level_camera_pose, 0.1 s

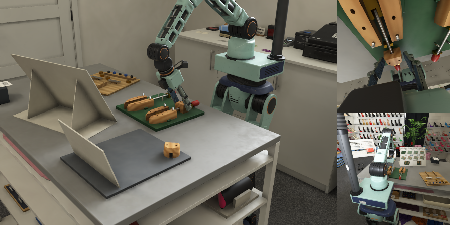R 63 589 1441, 36 88 30, -63 -1 78, 67. Base. Camera 638, 0 40 92, 100 -1 0
R516647610536588530437499578067 B500500500

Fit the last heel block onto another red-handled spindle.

R516646610536588530437499578067
